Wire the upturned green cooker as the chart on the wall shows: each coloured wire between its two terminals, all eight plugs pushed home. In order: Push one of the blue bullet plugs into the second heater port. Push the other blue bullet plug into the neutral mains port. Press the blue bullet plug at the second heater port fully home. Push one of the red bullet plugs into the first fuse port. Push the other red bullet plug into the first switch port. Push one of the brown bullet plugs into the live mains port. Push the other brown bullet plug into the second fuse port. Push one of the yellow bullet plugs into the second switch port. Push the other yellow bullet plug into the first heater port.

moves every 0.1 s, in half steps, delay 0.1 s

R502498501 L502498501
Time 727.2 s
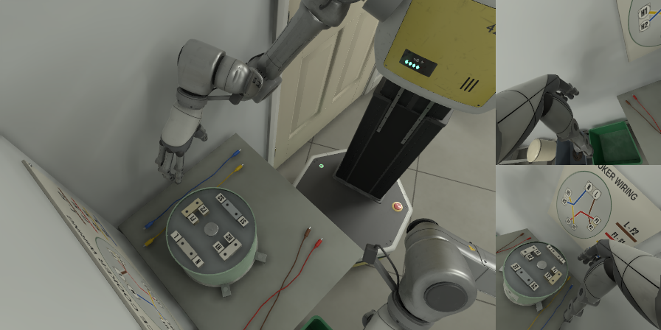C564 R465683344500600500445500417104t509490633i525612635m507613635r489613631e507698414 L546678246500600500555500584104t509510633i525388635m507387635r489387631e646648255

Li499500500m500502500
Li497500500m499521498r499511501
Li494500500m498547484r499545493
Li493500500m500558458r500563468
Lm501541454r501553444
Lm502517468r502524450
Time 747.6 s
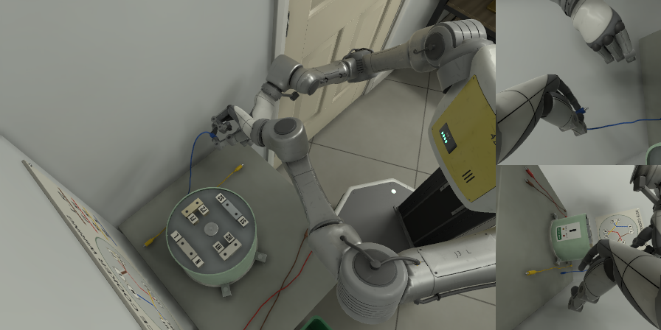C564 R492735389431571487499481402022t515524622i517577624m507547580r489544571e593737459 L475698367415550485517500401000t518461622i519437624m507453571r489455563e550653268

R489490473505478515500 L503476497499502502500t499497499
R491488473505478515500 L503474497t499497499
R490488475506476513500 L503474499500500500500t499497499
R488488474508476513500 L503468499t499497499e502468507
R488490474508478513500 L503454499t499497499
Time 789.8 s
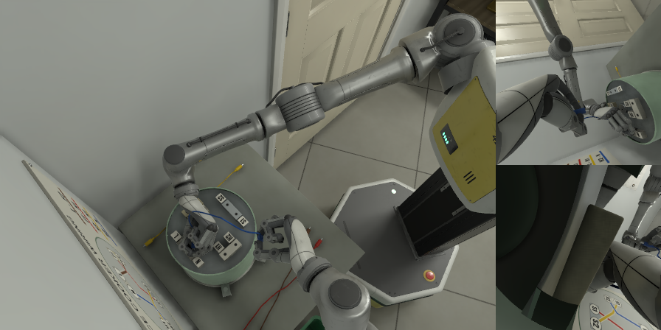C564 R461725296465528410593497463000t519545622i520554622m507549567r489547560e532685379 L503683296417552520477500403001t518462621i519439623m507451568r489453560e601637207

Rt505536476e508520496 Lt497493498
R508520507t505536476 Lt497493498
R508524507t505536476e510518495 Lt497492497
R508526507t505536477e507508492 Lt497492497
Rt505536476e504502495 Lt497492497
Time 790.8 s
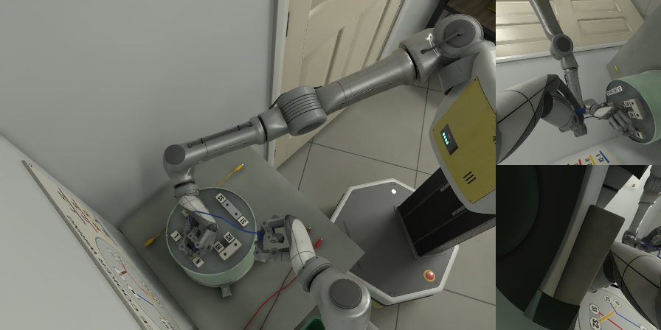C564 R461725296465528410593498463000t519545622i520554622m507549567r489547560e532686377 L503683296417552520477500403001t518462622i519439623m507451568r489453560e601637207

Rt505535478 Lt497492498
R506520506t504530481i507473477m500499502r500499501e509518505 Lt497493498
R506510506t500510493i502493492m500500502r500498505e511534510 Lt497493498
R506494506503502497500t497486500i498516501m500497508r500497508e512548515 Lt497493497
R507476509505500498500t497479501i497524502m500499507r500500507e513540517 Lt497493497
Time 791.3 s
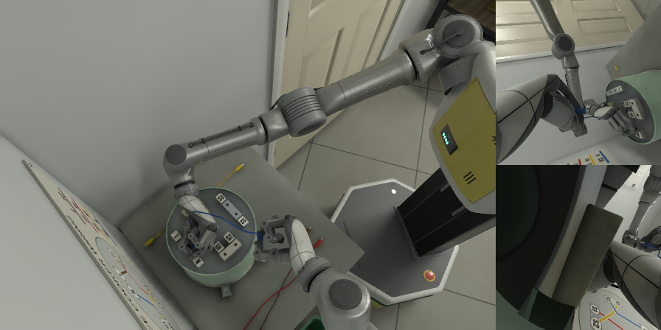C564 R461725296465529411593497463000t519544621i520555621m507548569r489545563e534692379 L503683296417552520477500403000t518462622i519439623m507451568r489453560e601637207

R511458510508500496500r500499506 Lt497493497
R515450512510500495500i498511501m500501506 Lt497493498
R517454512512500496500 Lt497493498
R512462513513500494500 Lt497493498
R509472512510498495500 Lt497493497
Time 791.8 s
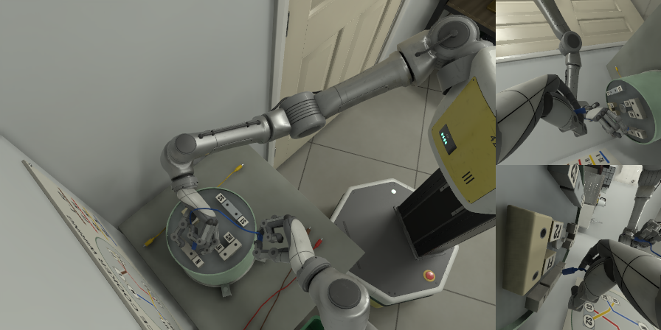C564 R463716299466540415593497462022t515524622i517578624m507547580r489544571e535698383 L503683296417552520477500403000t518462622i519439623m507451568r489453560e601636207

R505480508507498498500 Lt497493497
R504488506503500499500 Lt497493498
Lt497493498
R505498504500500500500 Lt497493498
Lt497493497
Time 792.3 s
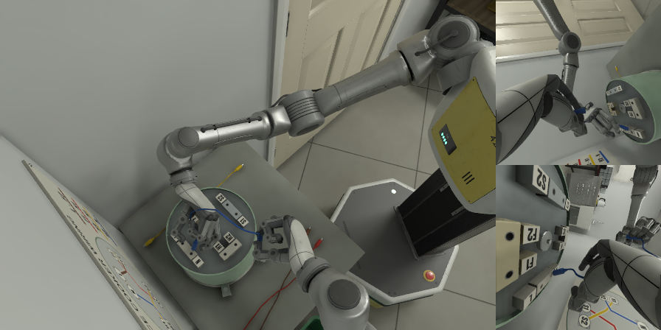C564 R464713300468544416593497462022t515524622i517578624m507547580r489544571e535697383 L502683296417552520477500403001t518462622i519439623m507451568r489453560e601636207

Lt497493497
Ri500501501 Lt497493498
Rt499495506i500508507m499500510r500499504 Lt497493498
Rt496484511i502520512m498510532r499499523 Lt497493498
Rt494472511i503528510m499540550r498524552 Lt497493497
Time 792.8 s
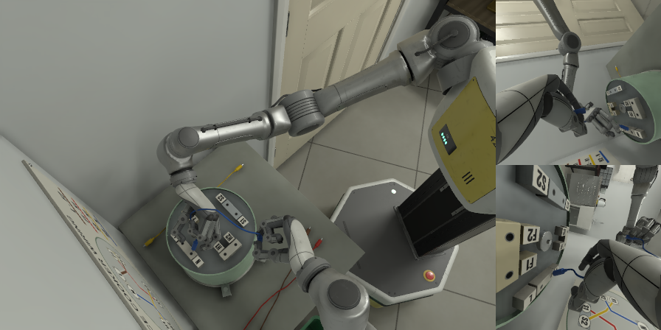C564 R464713300468544416593497463028t514521626i517584629m506547587r489543574e535697383 L502683296417552520477500403001t518462622i519439623m507451568r489453560e601637207

Rt495473504i507524503m500556542r498553555 Lt497493497
Rt497482499i507513498m501552520r500566533 Lt497493498
Rm501527503r501547508 Lt497493498
Rm501513500r501523498 Lt497493498
Lt497493497
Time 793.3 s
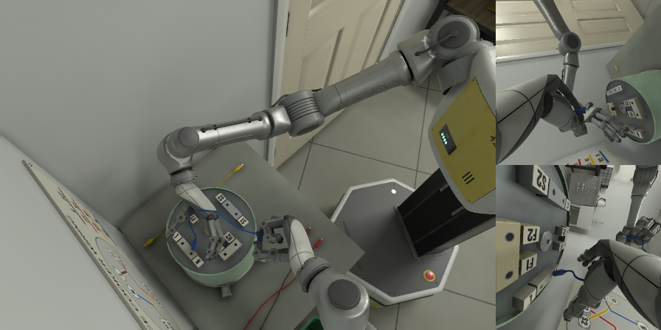C564 R464713300468544416593497463103t509490633i525608636m506610635r488611632e535697383 L502683296417552520477500403001t518462622i519439623m507451568r489453560e601637207

R505496508i500504499 Lt497493497
R515496529 L501494504t497493498
R528494553e508542554 L498488506t497493498
R544492571503502499500e516558578 L487482508t497493498
R559488579 L476476508t497493498
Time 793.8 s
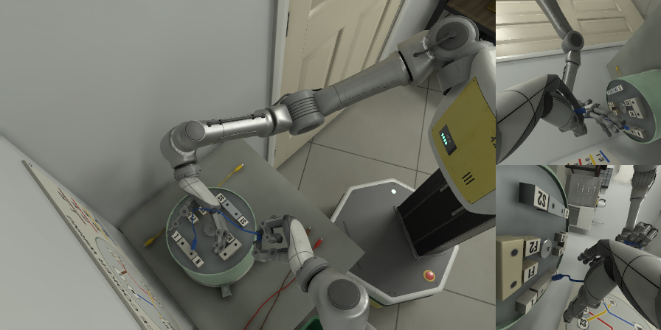C564 R467712307467545417592497462104t509490633i525612635m507613636r488613631e538707395 L502682296417552520477500403001t518462622i519439623m507451568r489453560e600635208

R566486575503502499500 L466468507t497493498
R564480564505502498500 L460460505t497493497
R560474547505502498500 L458448504t497492497
R553468530505502498500 L460438505t497492497
R545466512504502499500 L467428503498498499500t497493498
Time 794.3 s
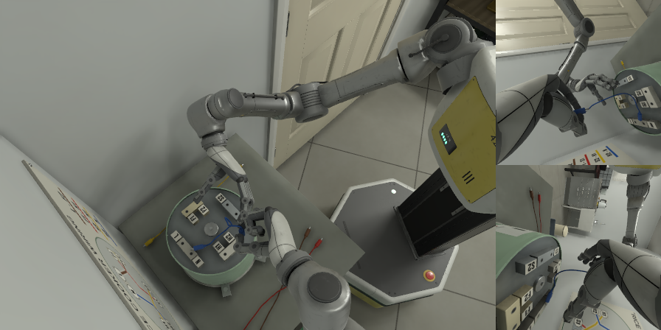C564 R484707324464549421591499458104t509490633i525612635m507613636r488613631e545720409 L491671297417552520477500403000t518462621i519439623m507451568r489453560e594628214

R537466498504502499500 L474426501t497493498
R529472491 L485428501t497493498
R520478490503500499500 L492432499t497493497
R513484492 L496436499t497493497
R508490496 L500442500501500498500t497493498
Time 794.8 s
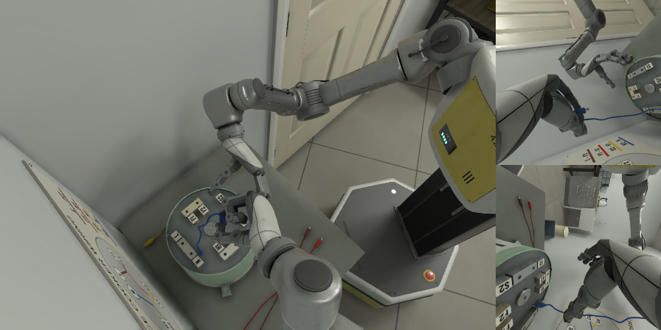C564 R491700323463552423590500457104t509490633i525612635m507613636r488613631e545720409 L485652297417553519477500403000t518462621i519439623m507451568r489453560e594616219

L501444503t497493498
R504498501 L503450503t497493498
L502462501t497493497
L502474501t497493497
R502498501500502500500 Lt497493498
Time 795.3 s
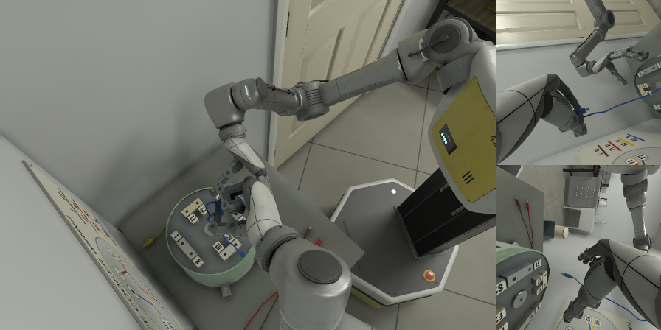C564 R492700323464552423590500457104t509490633i525612635m507613636r488613631e545720409 L485640297418553519477500403000t518462621i519439623m507451568r489453560e595610222

Lt497493498
Lt497493498
Lt497493498
Lt497493498
Lt497493497
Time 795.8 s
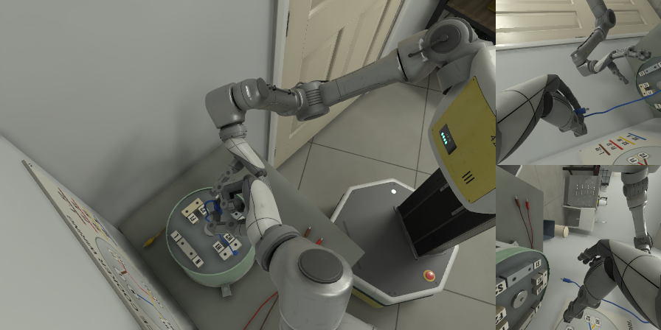C564 R492700323463553423590500456104t509490633i525612635m507613636r488613631e545720409 L485639297418553519477500403001t518462622i519439623m507451568r489453560e595610222

R500500500 Lt497492497
Lt497492497
Lt497493498
Lt497493498
Lt497493498
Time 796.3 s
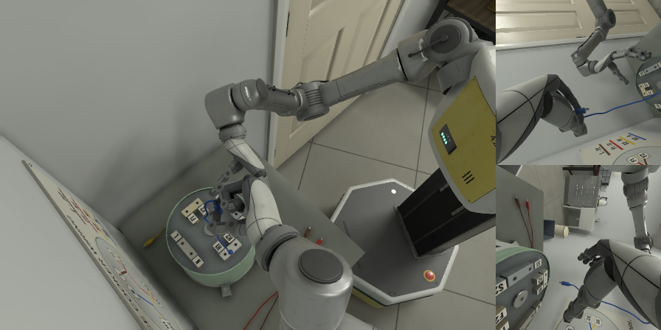C564 R492700323463553423590499456104t509490633i525612635m507613636r488613631e545720409 L485639297418553519477500403001t518462621i519439623m507451568r489453560e595610222

Lt497493497
Lt497493497
Ri498500500m499489499r500496501 Lt497493498
Ri495500500m498466491r499476499 Lt497493498
Ri493500499m499444468r500439478 Lt497493498
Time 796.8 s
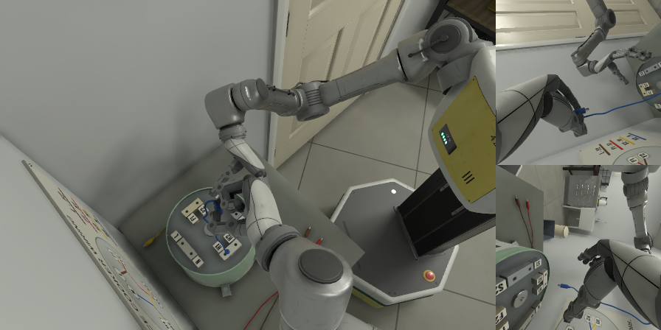C564 R492700323463553423590499456103t509490633i524612635m506605635r488610632e545720409 L485639297418553519477500403000t518462621i519439623m507451568r489453560e595610222

Ri494500499m501450454r500438451 Lt497493497
Rm502472460r500461445 Lt497493497
Rr501490467 Lt497493498
Rm500498492r502499489 Lt497493498
Rm500500495r501501495 Lt497493498
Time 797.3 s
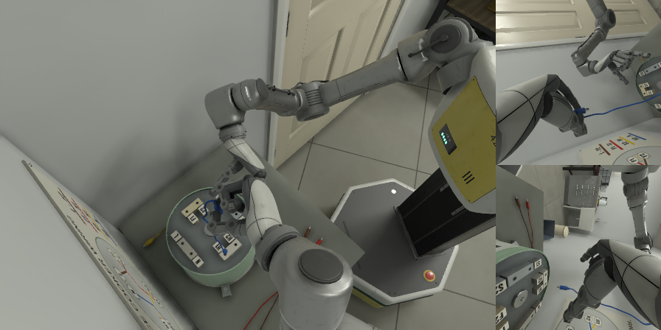C564 R492700323463553423590499456073t509490633i517612634m507547585r489543576e545720409 L485639297418553519477500403000t518462621i519439623m507451568r489453560e595610222

Rm500500496 Lt497493498
Rr500500497 Lt497493498
Lt497493497
Lt497492497
Lt497492497
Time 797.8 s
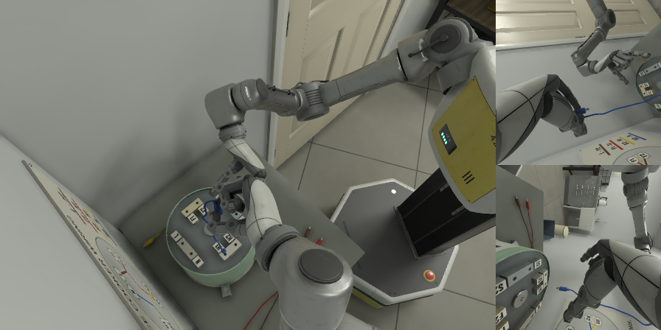C564 R492700323463553423590499456073t509490633i517612634m507547580r490543571e545720409 L485639297418553519477500403001t518462621i519439623m507451568r489453560e595610222

Lt497493498
Lt497493498
Lt497493498
Lt497493498
Lt497493497
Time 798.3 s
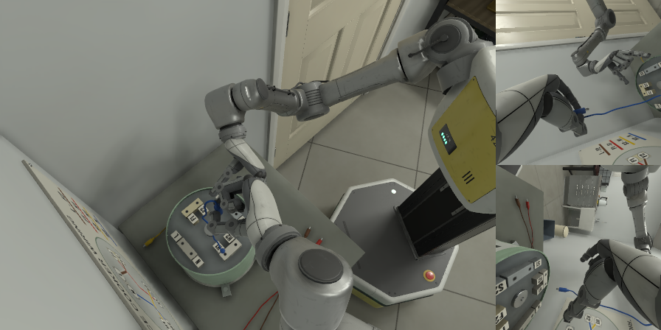C564 R492700323463553423590499456073t509490633i517612634m507547580r490543571e545720409 L485639297418553519477500403001t518462622i519439623m507451568r489453560e595610222

Lt497492497
Lt497492497
Lt497493498
Lt497493498
Lt497493498
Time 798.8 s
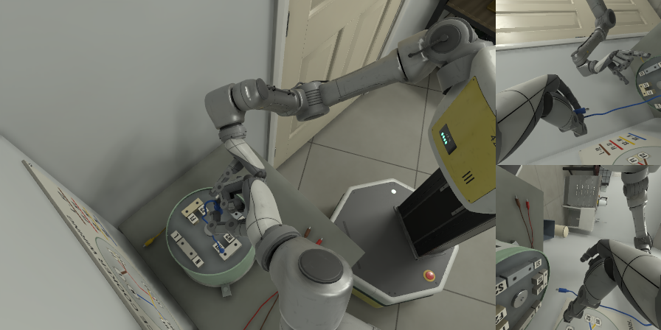C564 R492700323463553423590499456073t509490633i517612634m507547580r490543571e545720409 L485639297418553519477500403001t518462622i519439623m507451568r489453560e595610222

Lt497493498
Lt497493497
Lt497492497
Lt497492497
Lt497493498
Lt497493498
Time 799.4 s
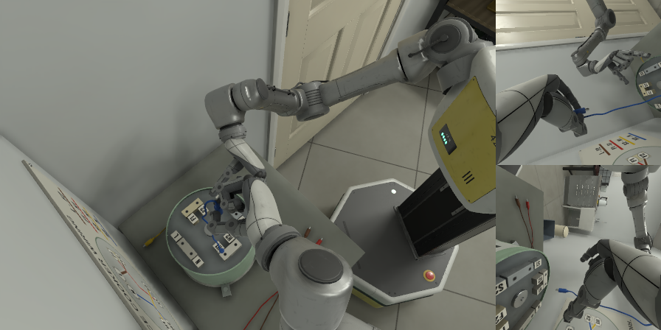C564 R492700323463553423590499456073t509490633i517612634m507547580r490543571e545720409 L485639297418553519477500403000t518462621i519439623m507451568r489453560e595610222

Lt497493498
Lt497493498
Lt497493497
Lt497492497
Lt497492497
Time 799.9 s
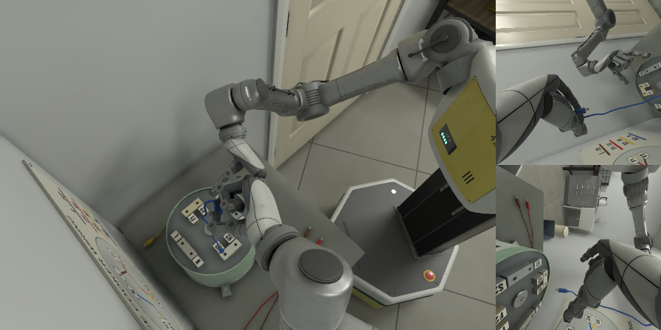C564 R492700323463553423590499456073t509490633i517612634m507547580r490543571e545720409 L485639297418553519477500403000t518462621i519439623m507451568r489453560e595610222

Lt497493498
Lt497493498
Lt497493498
Lt497493498
Lt497493497
Lt497492497
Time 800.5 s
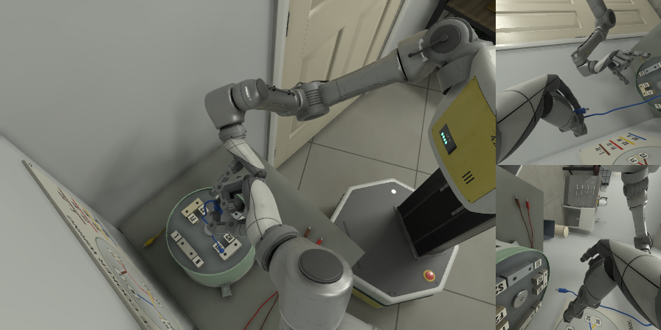C564 R492700323463553423590499456073t509490633i517612634m507547580r490543571e545720409 L485639297418553519477500403001t518462622i519439623m507451568r489453560e595610222

Lt497492497
Lt497493498
Lt497493498
Lt497493498
Lt497493498
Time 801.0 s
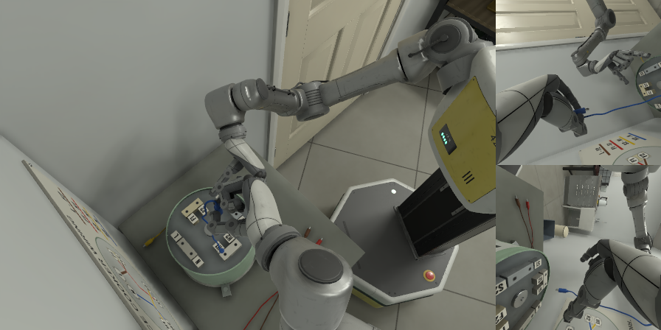C564 R492700323463553423590499456073t509490633i517612634m507547580r490543571e545720409 L485639297418553519477500403001t518462622i519439623m507451568r489453560e595610222

Lt497493497
Lt497492497
R499500496t501505501i500492502 Lt497492497
R496508482503500503500t502509501i500488502 Lt497493498
R490518462506498506500t502511501i500487501 Lt497493498
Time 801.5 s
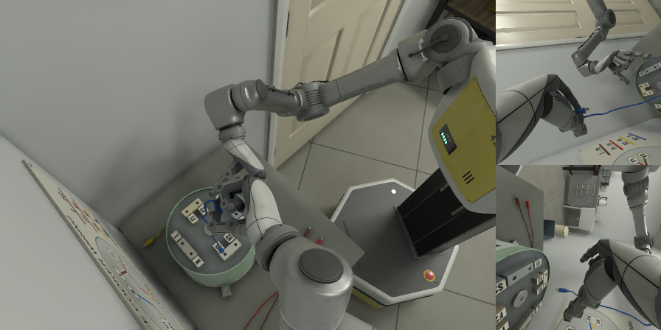C564 R491701321463553424590501456065t509495634i517605636m507547580r490543571e545719408 L485639297418553519477500403000t518462621i519439623m507451568r489453560e595610222

R482530445509500510500t502511500i500489499 Lt497493498
R480536433512500513500t502510498i500490495 Lt497493498
R479536429512500515500t502510495i500490492 Lt497493497
R481532436512500515500t503510492i500490490 Lt497492497
R483522447509500512500t503510490i500491493e483472470 L503496503t497492497
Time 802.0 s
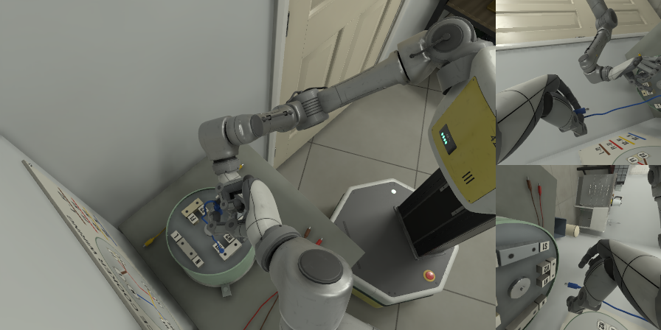C564 R485710303458556429590515458037t513513629i517586627m507547580r490543571e542714397 L485639297418553519478500403000t518462621i519439623m507451568r489453560e595610222

R488512464506502506500t502510493i500496496e481470487 Lt497493498
R492504480504502506500t502508497i500496499 Lt497493498
R495500490t500500499i500497500 Lt497493498
Ri500497500 Lt497493498
Rt500499500 Lt497493497
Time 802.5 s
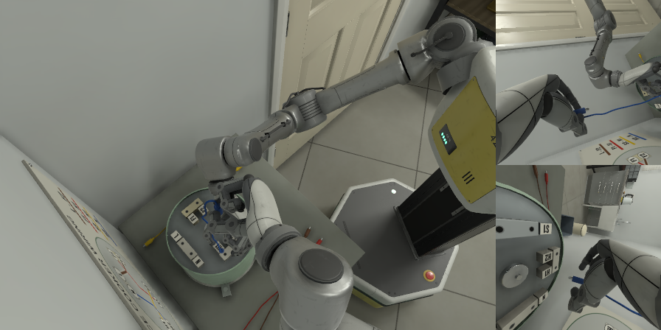C564 R482713297455557431589520458027t515520622i517578624m507547580r490543571e540710394 L485639297418553519477500403001t518462622i519439623m507451568r489453560e595610222

Rt500503500 Lt497492497
Rt501504500 Lt497492497
Rt500501500i500499500 Lt497493498
R501496498t501509498i502488497m500500498r500500498 Lt497493498
R500494494t500501500i500498500m500500501r499500500 Lt497493498
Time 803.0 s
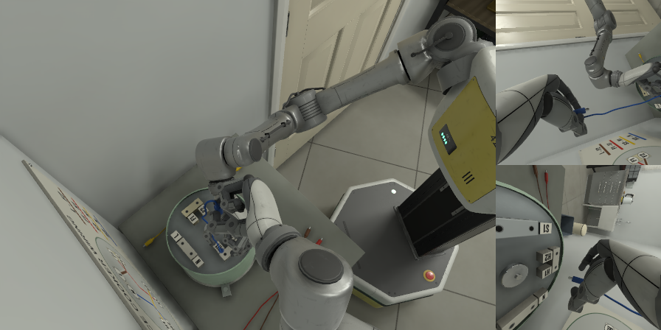C564 R482712297455557431589520458021t515524622i517575623m507547580r490543571e540710394 L485639297418553519477500403001t518462622i519439623m507451568r489453560e595610222

R500494494t500503500i500498500m500500501 Lt497493498
R501496498t501503501i500498502m500500501r500500501 Lt497493497
R502498501i501496500 Lt497492497
Rt501505500i501495500 Lt497493497
Rt501505500i501494500 Lt497493498
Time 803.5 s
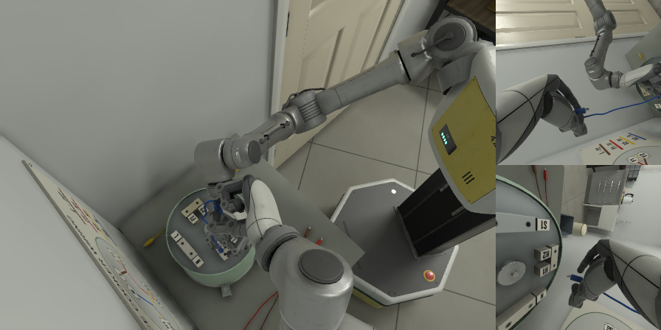C564 R482712296455557431589520458012t516530622i518569624m507547580r489543571e539709393 L485639297418553519477500403000t518462621i519439623m507451568r489453560e595610222

Rt501505500i500495500 Lt497493498
Rt501505500i500495500 Lt497493498
Rt501505500i500495500 Lt497493498
Rt501505500i501495500 Lt497493498
Rt501505500i501495500 Lt497493497
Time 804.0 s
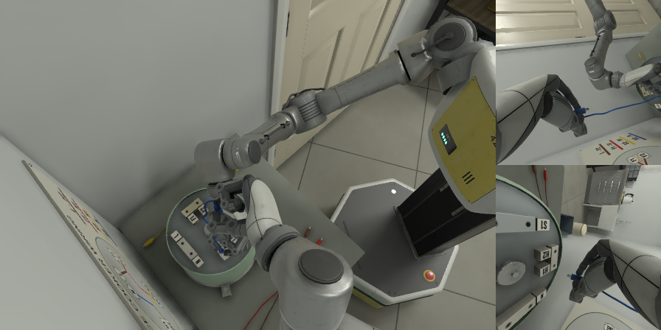C564 R482712296455557431589520458001t517537622i519562624m507547580r489543571e539709393 L485639297418553519477500403001t518462622i519439623m507451568r489453560e595610222

Rt501508497i502492496 Lt497492497
Rt502521490i504479486m500500497r500501497 Lt497492497
Rt504533481i507469475r500500497 Lt497493498
Rt505536479i507468473m500500496r500500497 Lt497493498
Rt505536479i507469475m500500497r500500497 Lt497493498
